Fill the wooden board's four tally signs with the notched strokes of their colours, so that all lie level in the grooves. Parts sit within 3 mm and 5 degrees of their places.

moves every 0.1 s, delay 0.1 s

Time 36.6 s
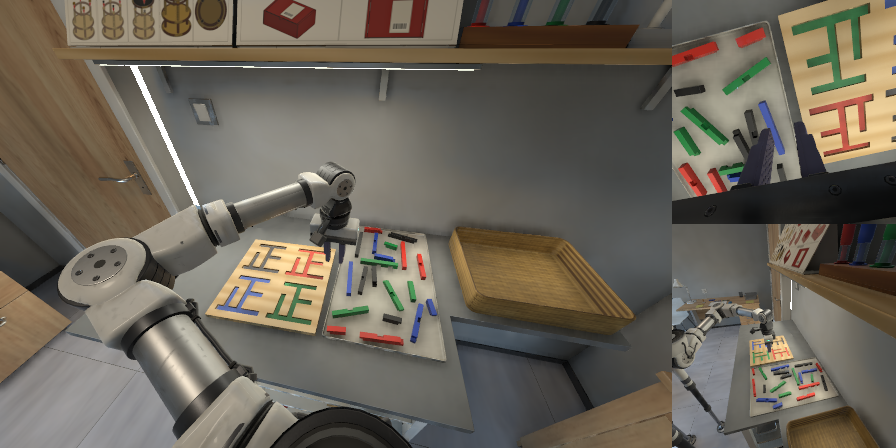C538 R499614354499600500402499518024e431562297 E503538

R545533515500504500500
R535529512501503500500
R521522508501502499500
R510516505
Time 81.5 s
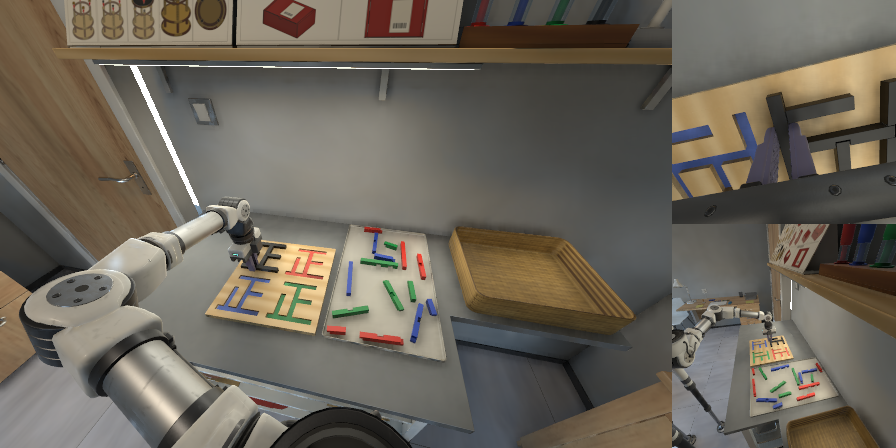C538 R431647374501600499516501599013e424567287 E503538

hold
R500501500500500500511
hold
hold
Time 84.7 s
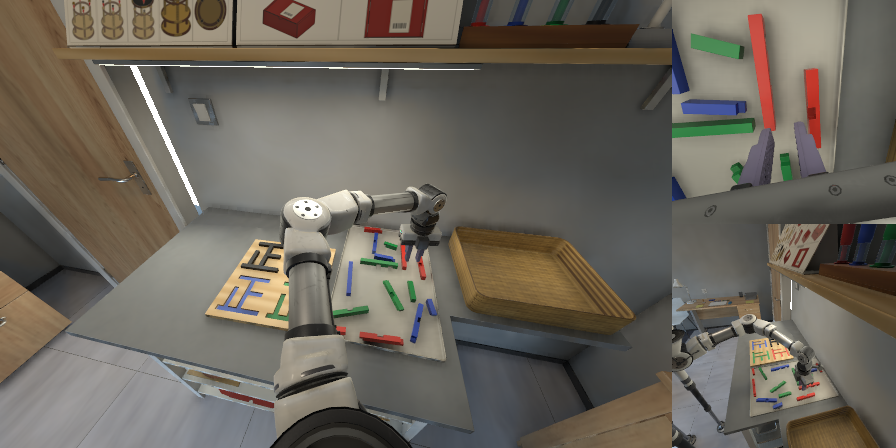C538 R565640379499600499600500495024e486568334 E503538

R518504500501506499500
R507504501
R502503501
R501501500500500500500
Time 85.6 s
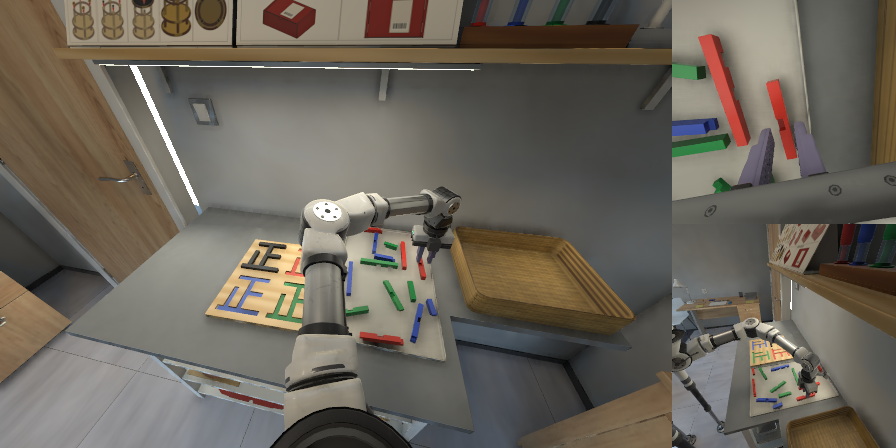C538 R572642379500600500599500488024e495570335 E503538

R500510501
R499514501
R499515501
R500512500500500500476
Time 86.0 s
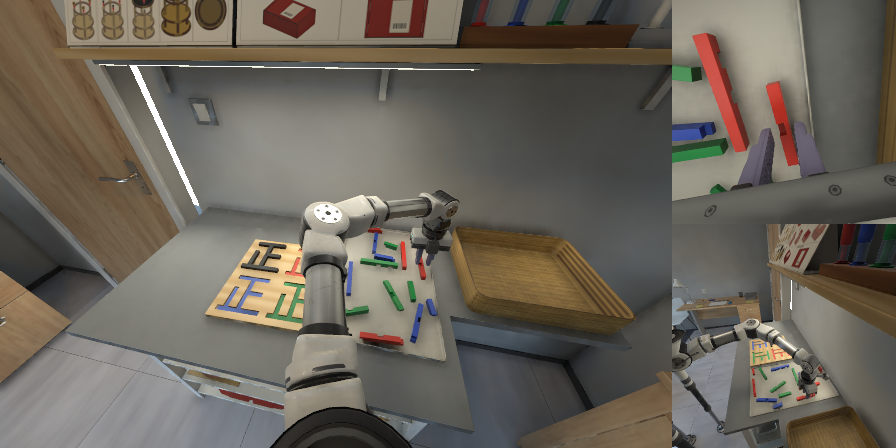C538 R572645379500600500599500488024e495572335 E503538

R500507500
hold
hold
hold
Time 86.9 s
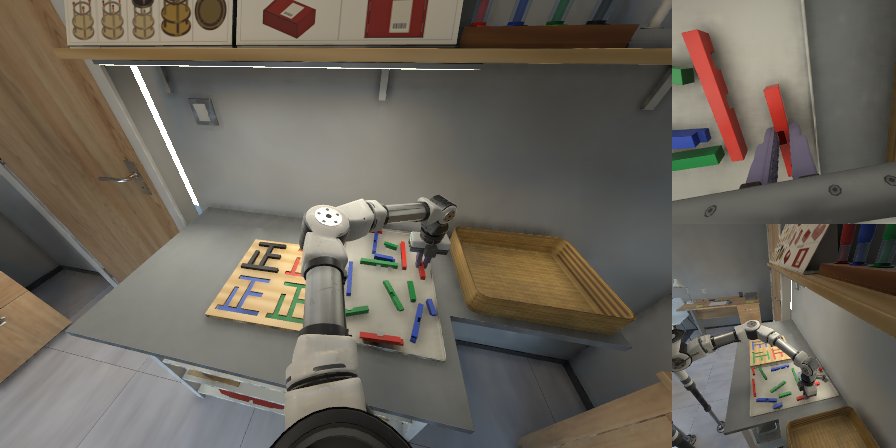C538 R572648379500600500599500488013e495573336 E503538

R492479501500496500500
R480480503500490500500
R467483506499485500500
R453490509499478500500
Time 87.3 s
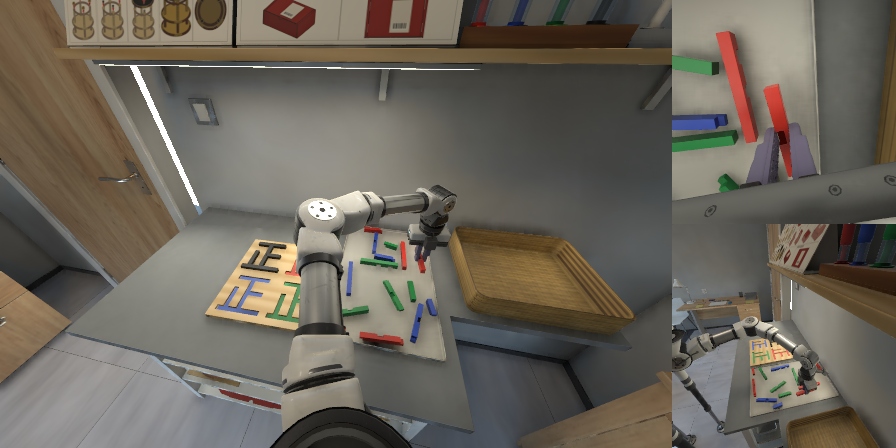C538 R569641380500600501600500492013e491568335 E503538

R443496510500473500500
R437500511500471500500
R436500511500470500500
R436500511500470500500
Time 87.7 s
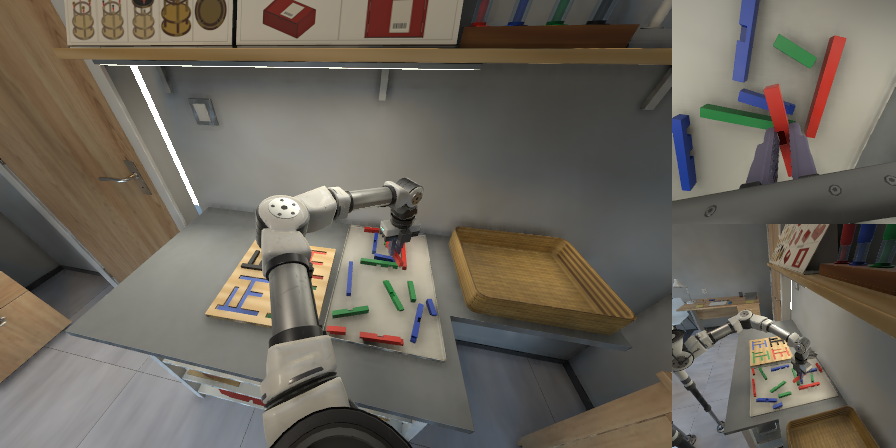C538 R544637384500600500595500532013e474565330 E503538

R436500511500470500500
R436500511499470500500
R435500512499470500500
R435500512500470500500e472500482
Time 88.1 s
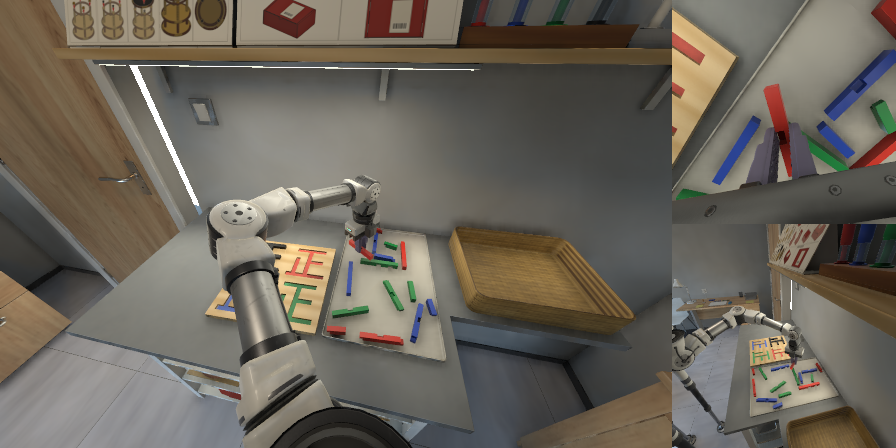C538 R517637388500600500571500570013e458563322 E503538

R437500511500470500500e475502483
R442502510500472501500
R449504509500476501500
R462507507500483500500
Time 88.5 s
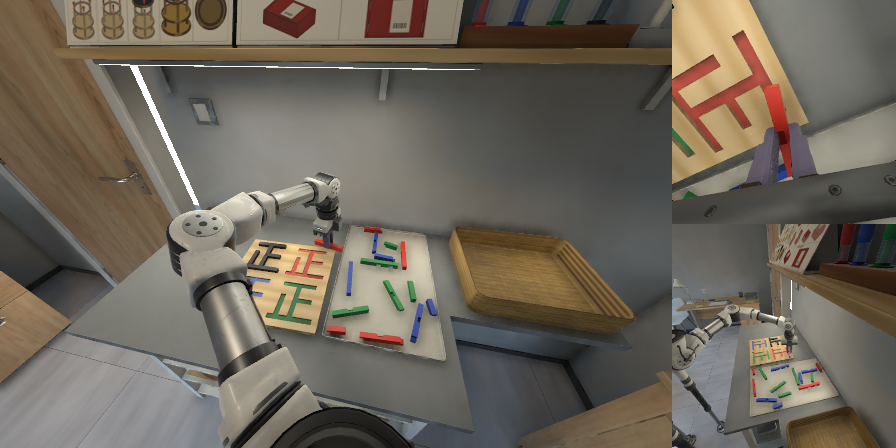C538 R490637392500600500534500594013e447563315 E503538

R476508504500489500500
R488509502500494501500
R496508501
R500507501
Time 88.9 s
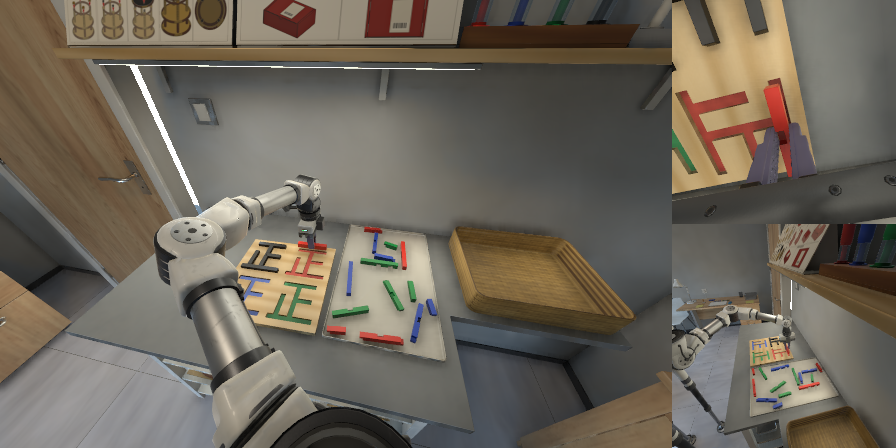C538 R478641394500600500516500599013e444565313 E503538

R500505500
R500502500
hold
hold
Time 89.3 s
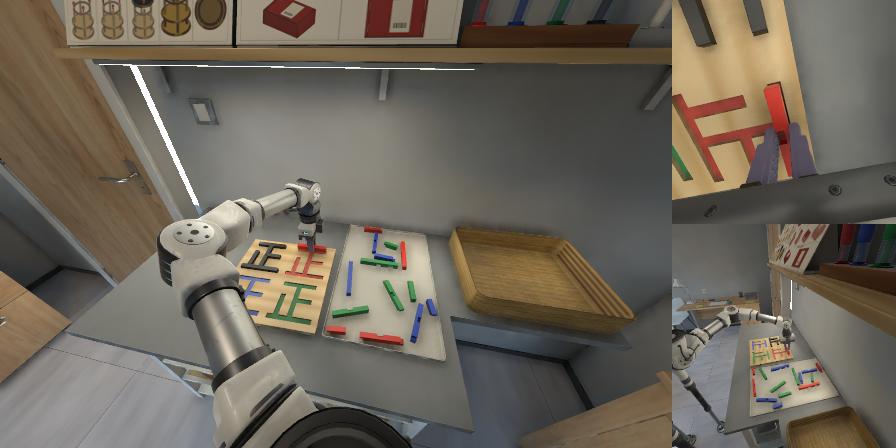C538 R478643394499600500516500599013e444566313 E503538

R500501500
R500503500
R500504501
R500505501
R500505500500500499500
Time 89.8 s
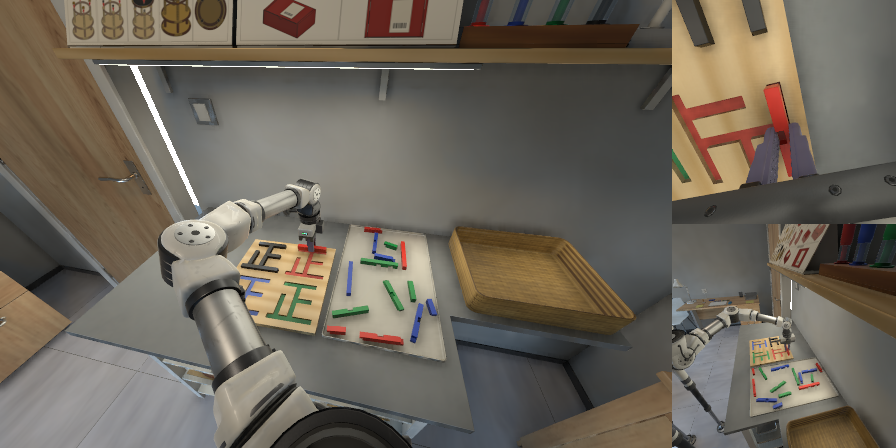C538 R478644394500600500516500599013e445566313 E503538

R500504500
R500503500
R500503500
R500503500
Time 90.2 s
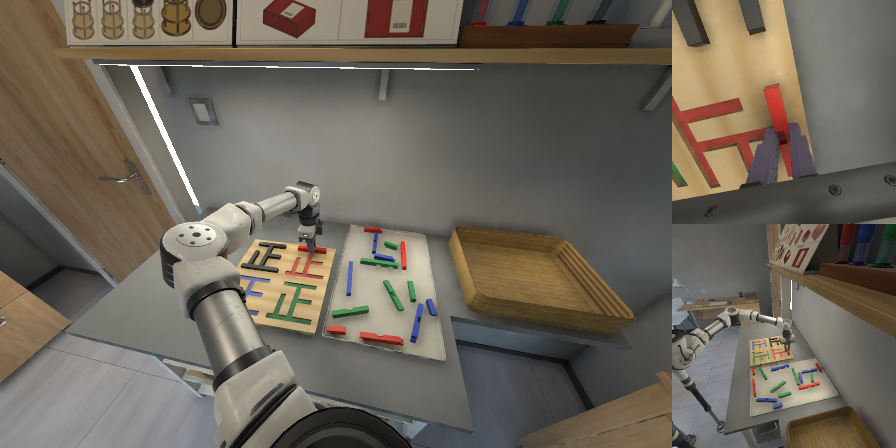C538 R478646395500600500516500599013e444567313 E503538

R500504500
hold
hold
hold
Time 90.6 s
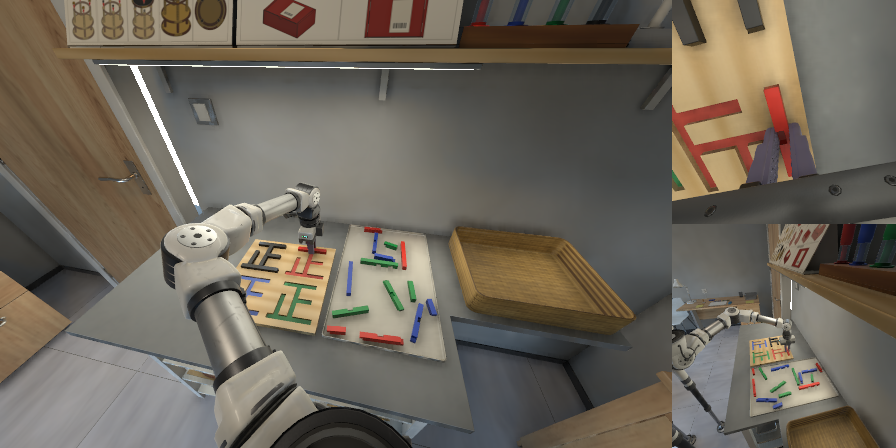C538 R478647395500600500516500599013e444568314 E503538

R500500500500500500511
hold
hold
hold
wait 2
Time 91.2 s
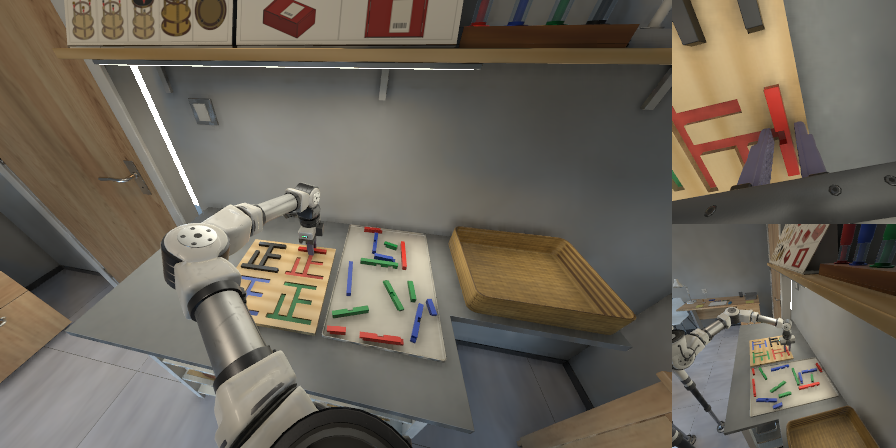C538 R478647395500600500516500599024e444568314 E503538

R500498500
R500495500
R501491499500501500500
R502487496500503500500
R506485490500510500500
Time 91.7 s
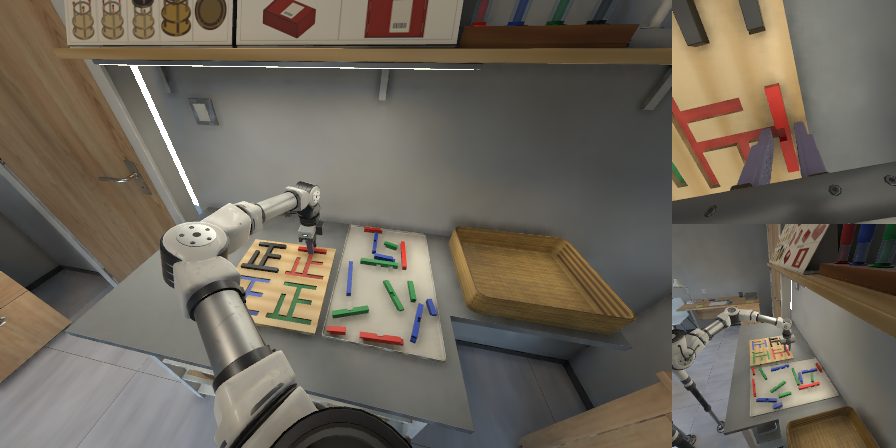C538 R478645394500600500516500599024e444567313 E503538

R511486482500521501500
R517490473500532501500
R522495465499541500500
R526499460499546500500
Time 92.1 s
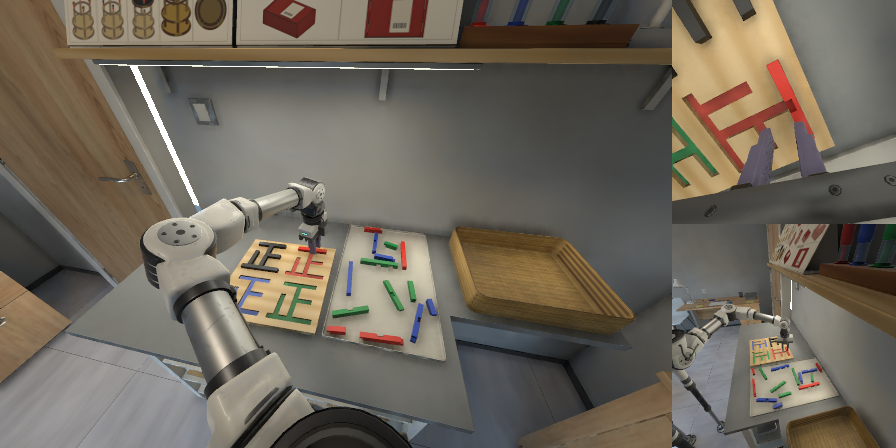C538 R483639387499600500544500590024e441563309 E503538

R527501458500549500500
R528500457500550500500
R527500456500550500500
R528501457499550500500
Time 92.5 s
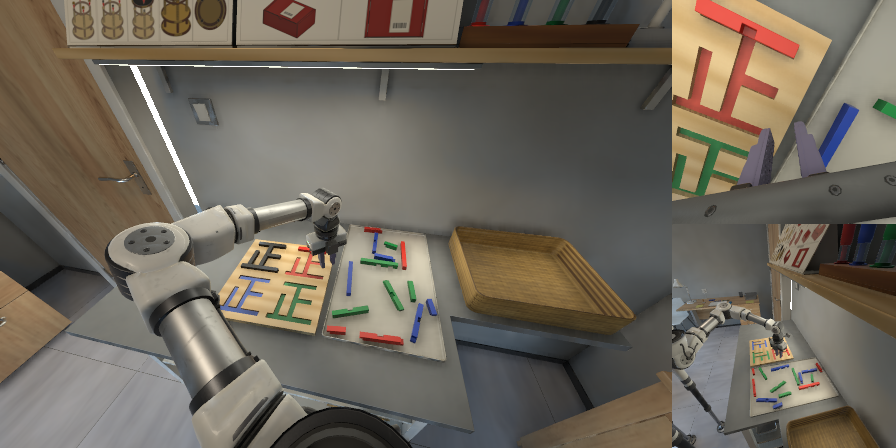C538 R493639372499600500588500547024e436561304 E503538

R528501457499550500500
R528500457499550500500
R527500457500550500500e499505500
R528501457500550500500
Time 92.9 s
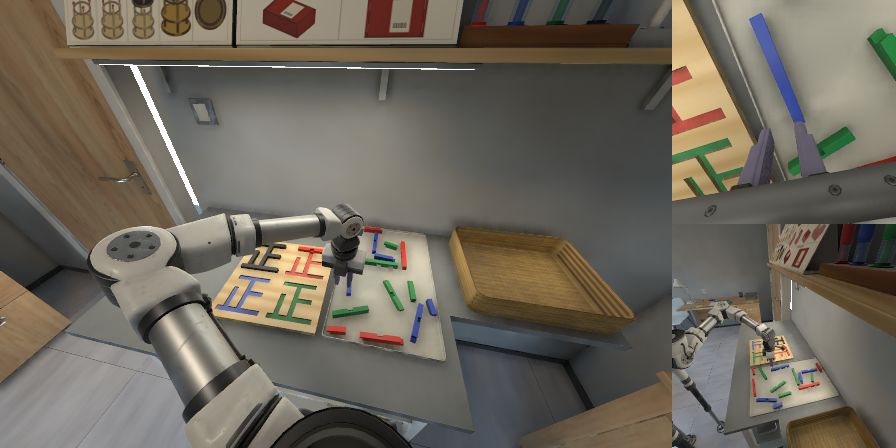C538 R507639351499600500594501465024e435560301 E503538

R528501456499550500500
R527501457499550500500
R527501458499549500500
R524502463499543500500
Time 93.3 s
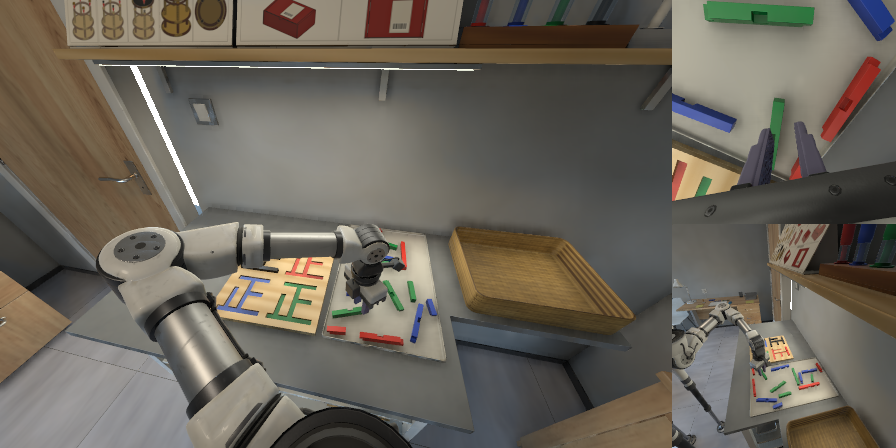C538 R519639332500600501545501411024e436562303 E503538

R520503470500535500500
R514504479500524500500
R508505488499513500500
R503504495499506500500
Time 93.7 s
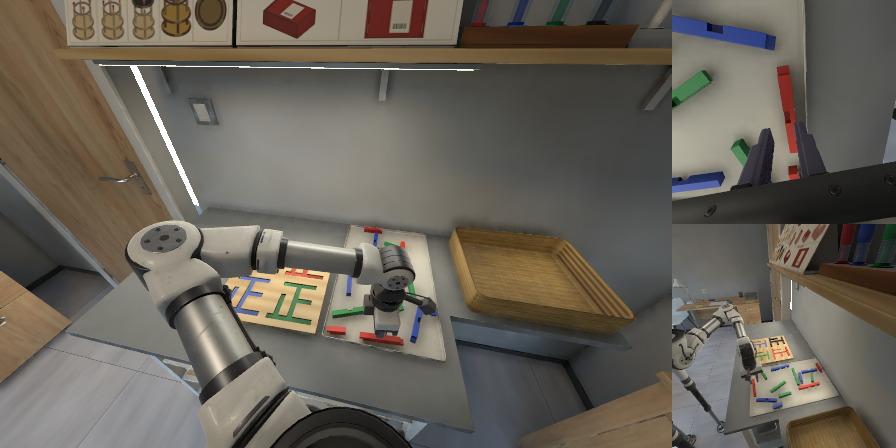C538 R528640319500600501493501400024e440563309 E503538

R501503499
R500502500
hold
hold
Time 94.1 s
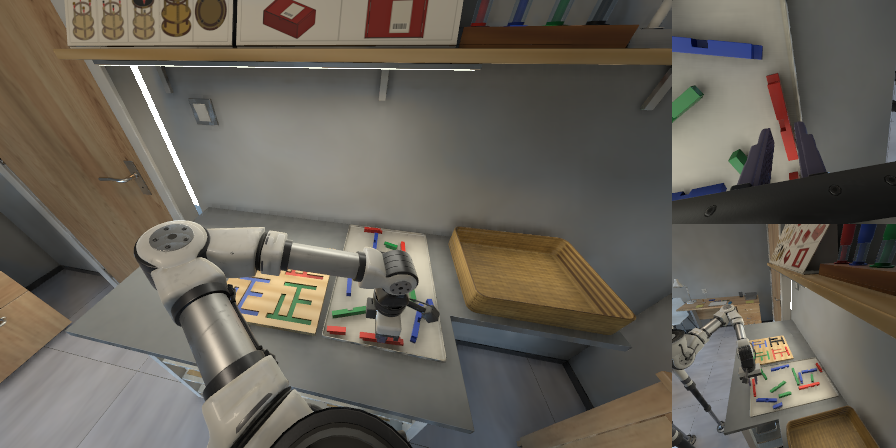C538 R529642318500600500488500401024e441564310 E503538

hold
R500506500
R501512500
R501515500
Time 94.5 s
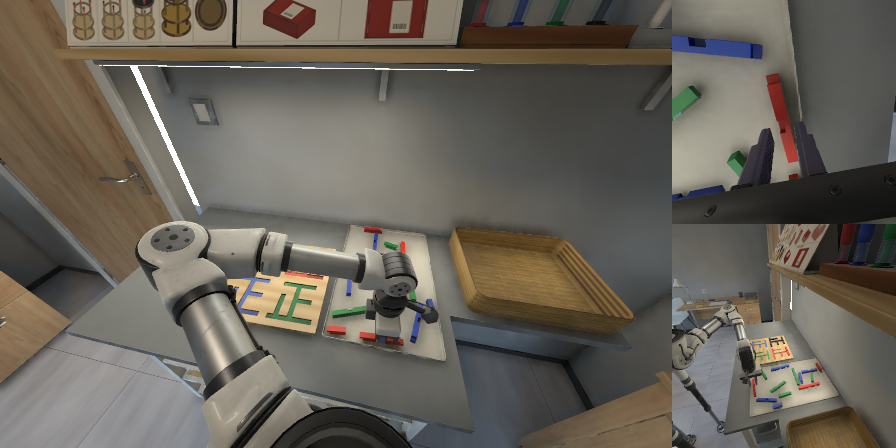C538 R529644318500600500488500401024e441564310 E503538

R500514500
R500508499
R500502500
R500500500
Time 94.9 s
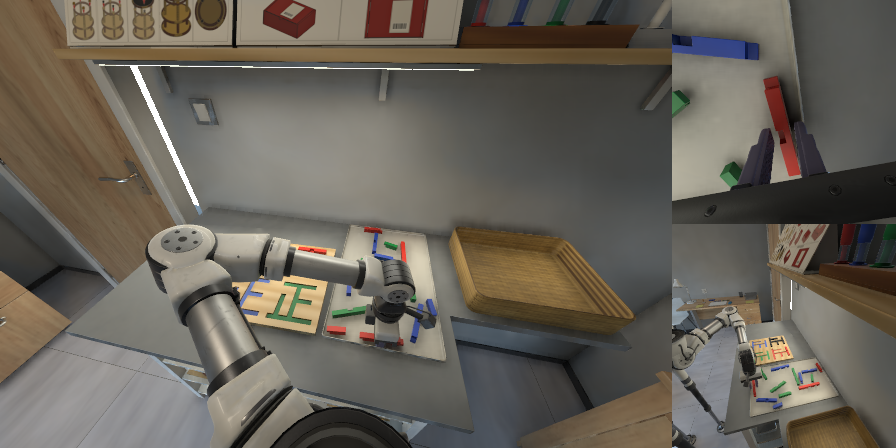C538 R529648318500600500488500401024e442567311 E503538

R500500500500500500476
R500501500
hold
hold
hold
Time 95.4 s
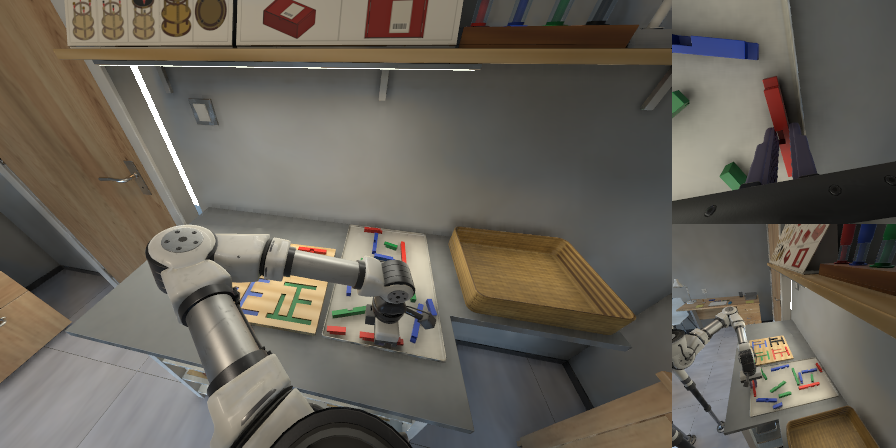C538 R529648318500600500488500401013e442567311 E503538

hold
R500496500
R500490500
R498483502500502500500
R495479506500505500500
R487480516500511500500
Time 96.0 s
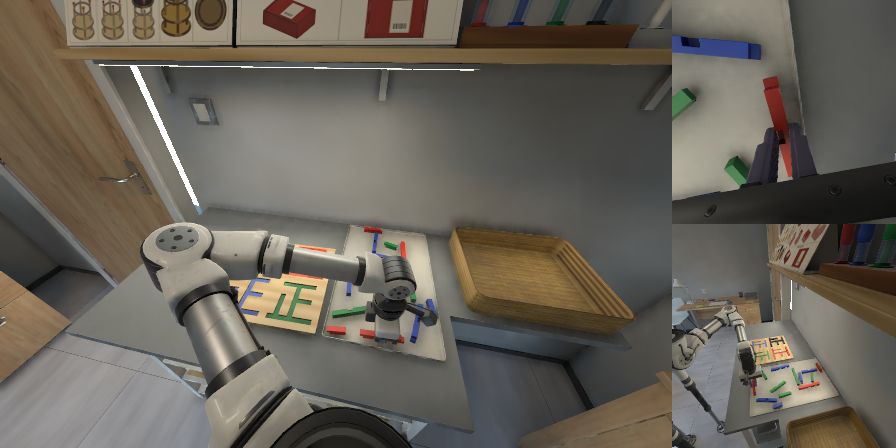C538 R528644318500600500487500401013e441565310 E503538

R478484527500518500500
R469490538500527500500
R463496545500533500500
R460499550500536501500
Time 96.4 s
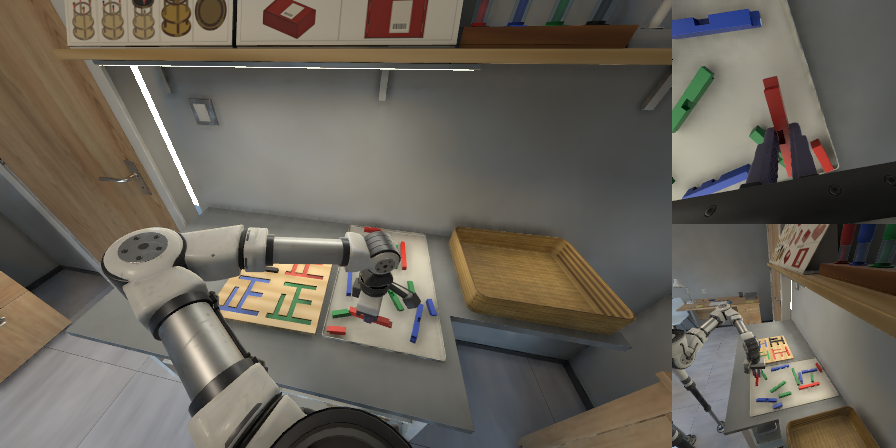C538 R520637329500600500461500408013e435563303 E503538

R458500552501537501500
R457500552501538501500
R458500552501538500500
R458500552500538501500
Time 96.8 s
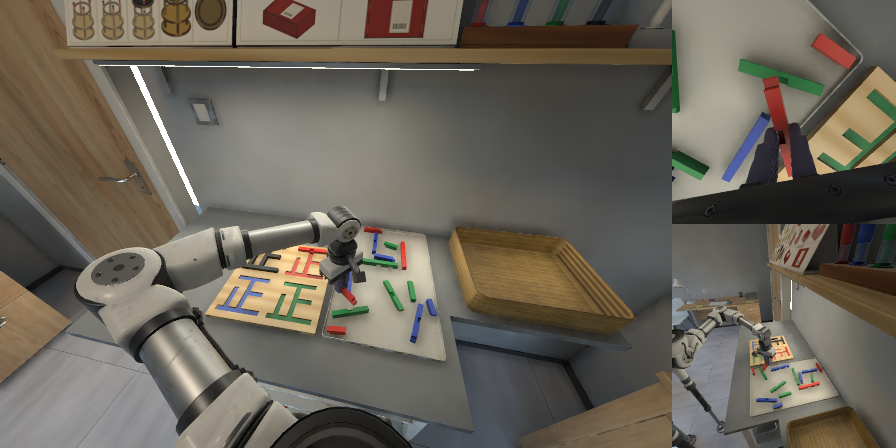C538 R502637350500600500419500441013e430568297 E503538

R459500551501538501500
R462501547501535501500
R467503542501530500500
R476505532501523500500
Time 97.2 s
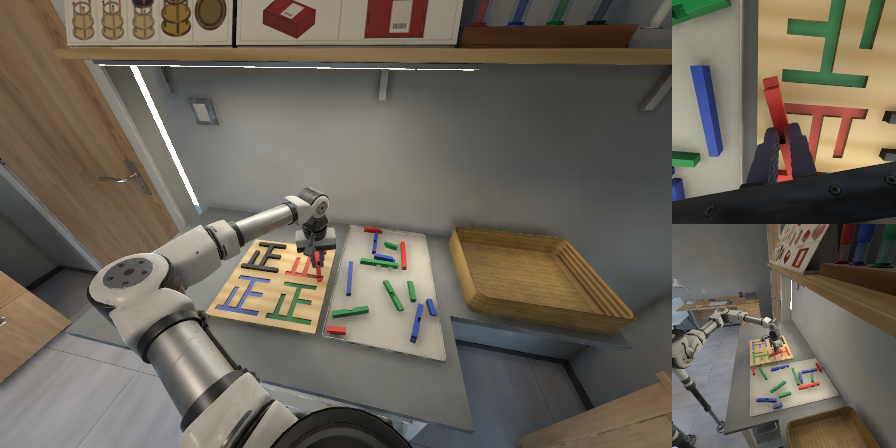C538 R484637371500600500400500491013e431571299 E503538

R485506521501515501500
R493506510501508501500
R498506504
R500505501
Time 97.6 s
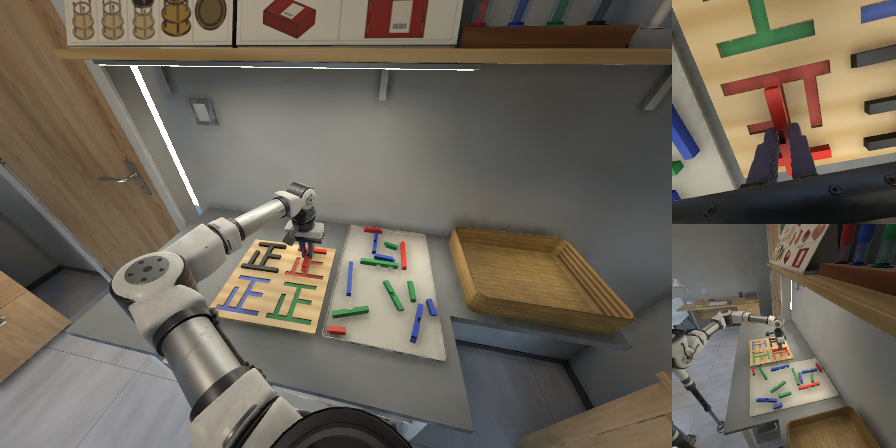C538 R476640381500600500401500515013e433574302 E503538

R501503500
hold
hold
R500500500
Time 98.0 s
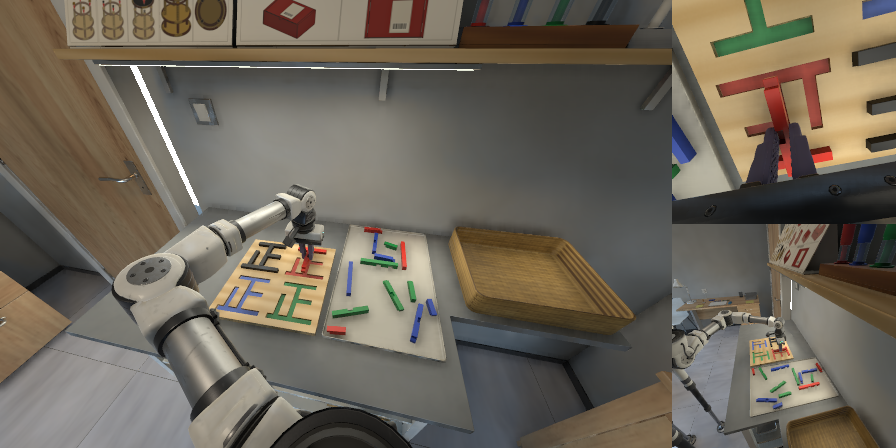C538 R476641381500600500401500516013e433575302 E503538

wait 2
R500502500
R500504501
R501505501
R501505501
R500505501
